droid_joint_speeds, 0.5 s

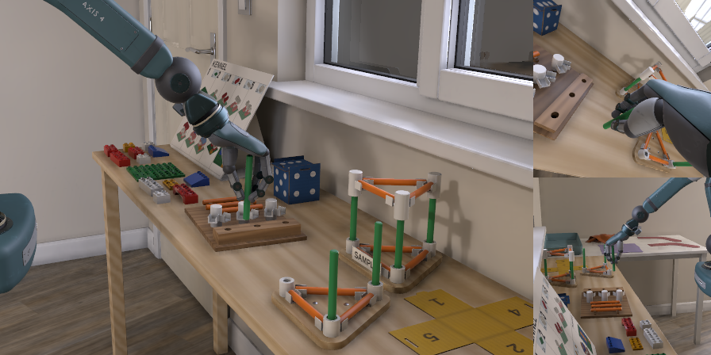R joints 2 4 128 12 1, 524 -2 882, 0 1 -100, 100 -5 0, 3, tips 15 40 124, 25 56 126, 6 58 125. Torso joints 477. Base. Camera 285 -1147 1248, 23 93 -28, 97 -24 0

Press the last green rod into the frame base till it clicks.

[0.44, 0.24, -0.20, -0.05, -0.01, 1.00, 0.000, 0.000, 0.000, 0.000, 0.000, 0.000, 0.000, 0.000, 0.000, 0.000, 0.000, 0.000, 0.000]
